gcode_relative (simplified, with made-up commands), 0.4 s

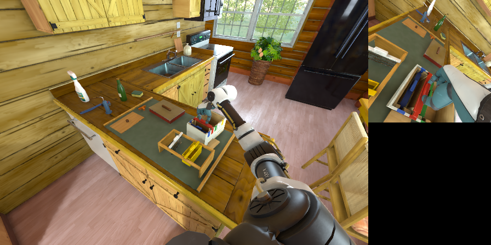R 512 -521 993, -4 0 -100, 98 18 -4, 19, tips 15 23 124, 14 69 125, 7 45 63, -10 43 56, -22 42 51. Base. Head -36 40. Camera 64 -56 1518, 61 -45 -65, -59 -81 0

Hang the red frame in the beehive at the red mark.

G91 G1 X1.8 Y0.2 Z-6.2 A0.2 B-0.7 C0.0 S4.1
